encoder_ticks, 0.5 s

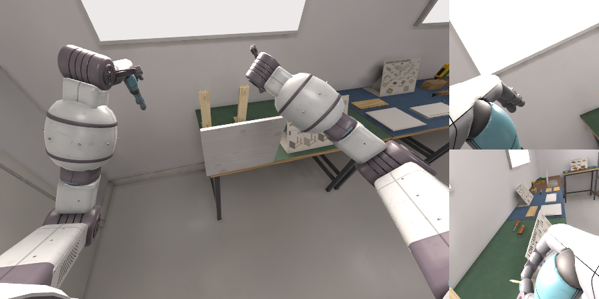R joints 73 31 -56 100 13 -104 130, 841 -165 1195, 65 18 -74, 26 -97 -1, 0, tips 24 49 134, 27 67 137, 8 54 84. L joints 44 30 -2 120 14 -92 33, 719 359 1244, 43 0 -90, -85 -34 -40, 119, tips 22 14 152, 33 -129 154, 9 -129 154. Torso joints 555. Base. Head 2 46. Camera 126 3 1537, 70 3 -72, 4 -100 0
2880,2400,1410,3186,2201,868,3525,0,24,49,134,27,67,137,8,54,84,2544,2390,2022,3417,2210,997,2418,119,22,14,152,33,-129,154,9,-129,154,555,0,0,2048,2072,2571

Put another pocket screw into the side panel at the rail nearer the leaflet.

2881,2400,1410,3186,2201,868,3526,0,25,52,132,28,64,135,8,54,84,2432,2456,2031,3461,2286,1062,2306,119,21,14,152,33,-129,154,9,-129,155,555,0,0,2048,2072,2571
